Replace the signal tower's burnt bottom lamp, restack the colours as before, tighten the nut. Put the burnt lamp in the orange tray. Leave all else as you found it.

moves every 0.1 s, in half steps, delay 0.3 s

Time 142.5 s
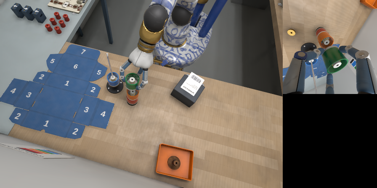C566 R497633324475588461453453425051t500474646i532518646m467519646e552551415

R458400527503516497500
R451408531501514499500
R439426542501514499500
R438448543501514499500
R445474536503510500500i485493496
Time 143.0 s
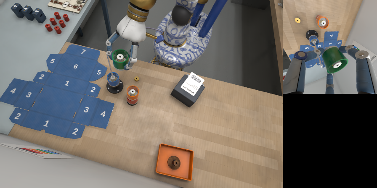C566 R487606331472590465443456431051t500474646i532518646m467519646e554551418

R464490524501506501500m516493496
R483498512
hold
R500500500
hold
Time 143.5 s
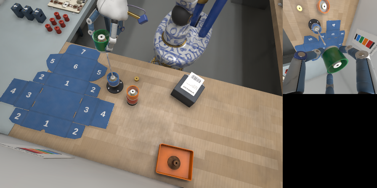C566 R474596339470590469437457436051t500474646i532519646m467519646e550551417

Rt500509497m516493496
hold
hold
hold
Rm516494496
hold
hold
hold
Ri484494496m515493496
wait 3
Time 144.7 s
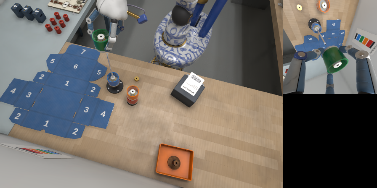C566 R474597340470590469437457436051t500474646i532518646m468519646e550551417

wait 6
Rm516494496
hold
hold
Ri484493495
hold
hold
hold
R503512500
R507528501i484494495
R507536501
R506538503
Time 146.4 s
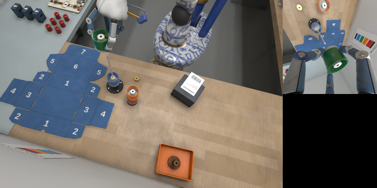C566 R474597340470590469437457436051t500474646i532519646m468519646e550551417

R504534501
R501526501
R500518500
R500514500
hold
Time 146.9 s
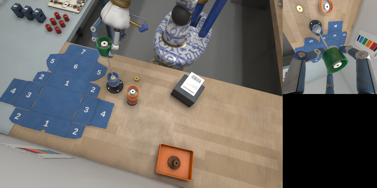C566 R475605340470590469437456436051t500475646i532519646m468519646e551551418

hold
hold
hold
R500520500
R500542500
R499564499
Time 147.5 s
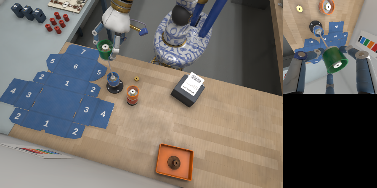C566 R475609340470590469437457436051t500475646i532519646m467519646e551551418

R499578499
R500586500
R500588500
R499588499m516494495
R499584499
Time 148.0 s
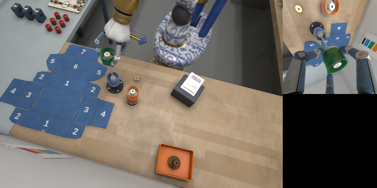C566 R475621340469590469437457436051t500474646i531519646m467519646e551551417

R499576499
R499564499
R499542499
R500524500t500509497
R500510500
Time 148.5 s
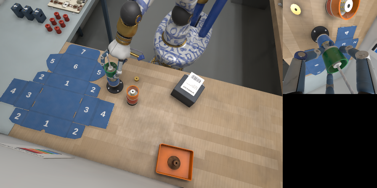C566 R475644340469590469436457436051t500474646i531519646m467519646e546552412

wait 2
R499500499t500508497m516495496
Rt500494500i506503501m494503501
Rt500495499i507504501m493504501
Ri507504501m493504501
Rt500493500i506504500m494504500
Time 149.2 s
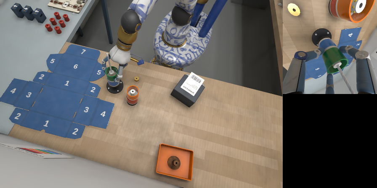C566 R475650340469590469436457436051t500474646i531519646m467519646e544553410

Rt500491501i505503500m495503500
Rt500490501i505503499m496502499
Rt500494501
Ri502501500
Ri501500500
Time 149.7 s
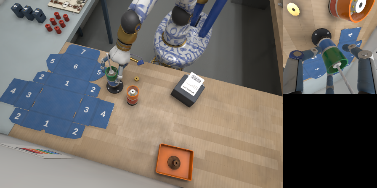C566 R475650340469590469436457436071t500465646i540524647m459524647e544553410

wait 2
R504478504500498500500
R510454510500494500500
R515432514499492501500
R519426515499490501500
R530436509500488500500
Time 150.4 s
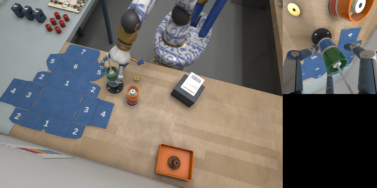C566 R475649340470590469437457436079t500459647i543525647m456525646e545553411

R542458501500488500500
R559492490499488501500
R573522478499488501500
R580542471499488501500
R580552465499488499500
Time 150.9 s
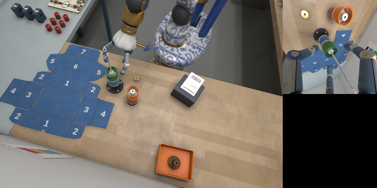C566 R482633343472589465444455431079t500459647i543525647m456525646e554550421

R559552457499488499500
R531548449499488501500
R507538452499490501500
R493526461499494499500
R492512476
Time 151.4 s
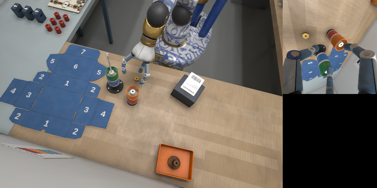C566 R501643335475589461452454425079t500459647i543525647m456525646e556550421

R496504493
hold
hold
R496510493t500503500i498498500m503499500
R493522488t500505500i496497500m505497500
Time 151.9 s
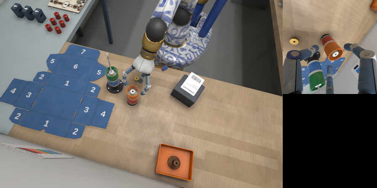C566 R501649326477589460455454423079t500459647i543525647m456525646e551552413

R488534483t500505500
R488536483t500505500i496498500m504497500
R490532485t500505500i496498500m504498500
R494526489t500505500i496498500m504498500
R497514494t500505500i496498500m504498500
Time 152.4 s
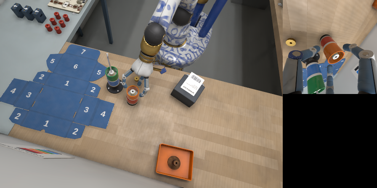C566 R500653324477589460455454424071t500463647i541523647m460523646e548553409

Rt500505500i496498500m504498500
Rt500505500i496498500m504498500
Rt500506500i496497500m504498500
Rt500501500i499499500m500500501
Rt500503498i495497499m504497499
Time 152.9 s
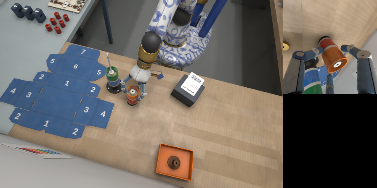C566 R498659322477588460455453424058t500471647i535520647m465520646e545554404

Rt500507497i490494497m510494497
Rt500511495i485492495m515491495
Rt500511496
Ri486493496
hold
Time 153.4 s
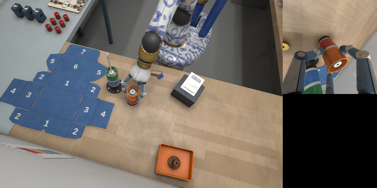C566 R498659322477588460455453424051t500474646i533518646m467519646e545554404

R500492500t500509497m515493496
R500480500
R497454503
R493430504500504500500
R485410510500508500500
R478400518500510500500
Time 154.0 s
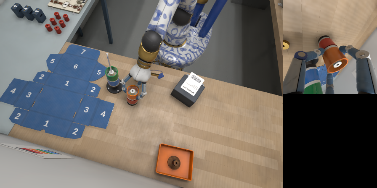C566 R498657322477588460455453424050t500475646i532518646m468518646e546554405

R472396521501512501500
R471394522503512500500
R471394519501512499500
R470394521500512500500i486494497m515494496
R468396522500514500500
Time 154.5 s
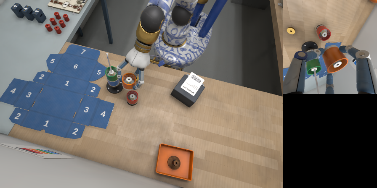C566 R494634325474588461451453427050t500475646i532518646m468518646e552551415

R464400527503514500500
R453416535503512500500
R443436543500512500500
R446462540500510500500
R457482531i485495496
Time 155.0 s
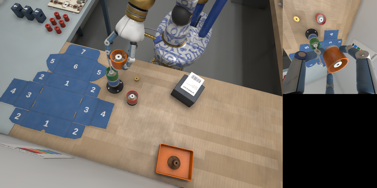C566 R486606331470589466442455432050t500475646i533518646m468519646e553551418

R475494518501504501500
R490500507
hold
hold
hold
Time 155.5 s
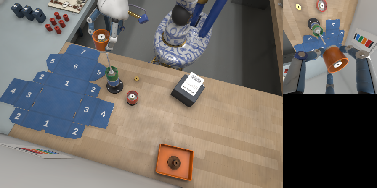C566 R474596340468589468437455436050t500475646i532519646m468519646e551551418

R504512501
R507526501500500497500
R507536501
R507540501
R504532501
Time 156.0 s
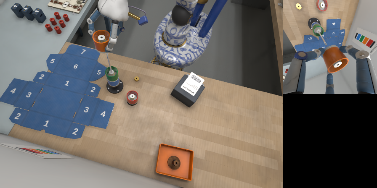C566 R474598340468589469437455436050t500475646i532519646m468519646e551551418

R501524501
R500518500
R500514500
hold
hold
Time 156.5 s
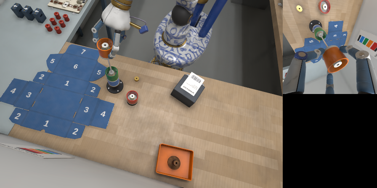C566 R475607340469590469437456436050t500475646i532519646m468519646e552551419

hold
R500518500
R500538500
R500558500500498500500
R500572500
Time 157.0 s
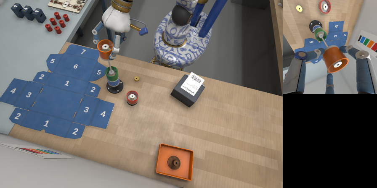C566 R475609340469590469437456437050t500475646i532519646m468519646e552551419

R500582500
R500580500
R500570500
R500556500t500508497i485494495m516494495
R500538500
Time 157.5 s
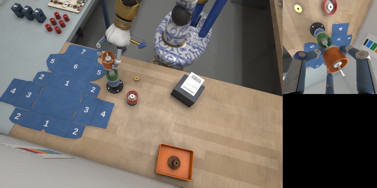C566 R475627340469590469437456436050t500475646i532519646m468518646e551551417

R500522500
R500508500m515495496
hold
hold
Rt500494500i507504501m493504501
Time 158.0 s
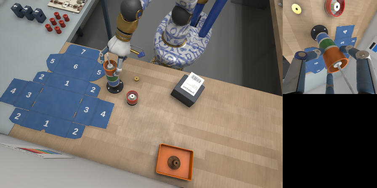C566 R475638340469590469437456436050t500475646i532519646m468519646e548552415

Rt500495499
Ri507504501m493504501
Rt500493500i507504500m493504500
R500500500t500491501
Rt500490501i504502499m496502499
Rt500493501m498501500
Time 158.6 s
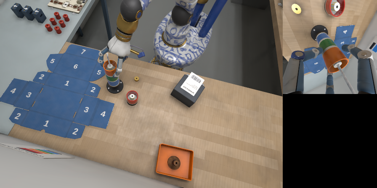C566 R475638340469590469437456436064t500470645i539523647m461523647e548552414

hold
Ri501500500
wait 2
R516492515500498500500
R532484533500496500500
R551476548500492500500
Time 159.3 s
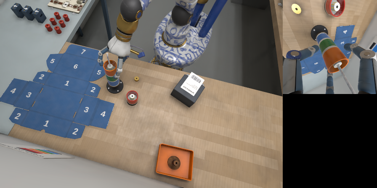C566 R475638340469590469437456436079t500459646i544525646m456525647e548552414

R558478549500490500500
R559494533499488501500
R557514509500488500500
R553542478500488500500
R551562454500488500500
